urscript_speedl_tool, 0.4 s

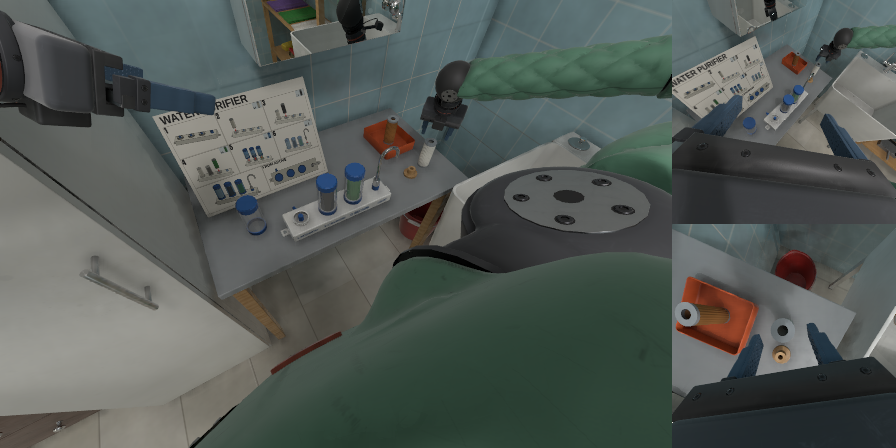R 317 523 692, 15 93 32, 90 0 -43, 62. L -196 161 291, 40 59 70, 87 0 -49, 110. Camera 664, 0 83 55, 100 0 0

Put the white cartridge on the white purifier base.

speedl(in_tool([-0.009, -0.007, 0.058, 0.00, 0.00, 0.00]), a=5) # right
rq_move(111) # right
speedl(in_tool([-0.001, 0.001, -0.003, 0.00, 0.00, 0.00]), a=5) # left
rq_move(0) # left
